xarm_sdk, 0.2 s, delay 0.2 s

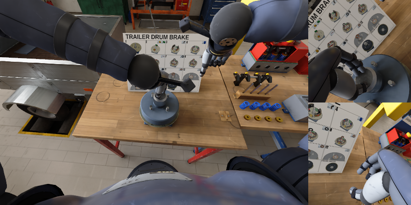R 449 -250 1094, 0 0 -100, 77 -64 0, 19, tips 15 24 124, 15 71 126, 6 44 74, -10 40 66, -21 39 60. L 401 -70 1032, 1 -1 -100, -89 45 -1, 18, tips 15 -30 123, 23 -64 125, 6 -64 125, -10 -40 66, -21 -39 60. Base. Head -7 56. Camera 117 -8 1395, 56 -7 -83, -13 -99 0
right.set_servo_cartesian([448.7, -250.0, 1093.8, 180.0, -0.2, 50.0])
right.set_gripper_position(164)
right.move_thumb(15.1, 23.5, 124.1)
right.move_index(15.1, 70.6, 125.5)
right.move_middle(6.2, 43.6, 73.8)
right.move_ring(-9.5, 39.9, 65.8)
right.move_little(-21.2, 38.9, 59.7)
left.set_servo_cartesian([401.3, -70.1, 1031.7, -179.4, -0.2, -116.6])
left.set_gripper_position(161)
left.move_thumb(14.7, -30.5, 123.4)
left.move_index(23.2, -63.7, 124.9)
left.move_middle(6.0, -63.7, 124.7)
left.move_ring(-9.7, -40.1, 66.4)
left.move_little(-21.2, -38.9, 59.8)
base.move(0.0, 0.0, 0.0)
head.move(-7.2, 56.1)

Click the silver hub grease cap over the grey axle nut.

right.set_servo_cartesian([451.2, -250.8, 1092.4, 180.1, -0.1, 50.0])
right.set_gripper_position(158)
right.move_thumb(15.2, 23.2, 124.1)
right.move_index(14.5, 69.8, 125.4)
right.move_middle(5.8, 43.1, 73.6)
right.move_ring(-9.6, 39.9, 65.8)
right.move_little(-21.0, 38.8, 59.7)
left.set_servo_cartesian([401.4, -68.9, 1010.6, -180.0, 0.1, -116.6])
left.set_gripper_position(84)
left.move_thumb(15.5, -38.5, 121.1)
left.move_index(23.1, -59.9, 123.8)
left.move_middle(5.9, -59.8, 123.5)
left.move_ring(-9.7, -40.1, 62.9)
left.move_little(-20.2, -38.9, 56.9)
base.move(0.1, 0.0, 0.0)
head.move(-7.1, 56.1)
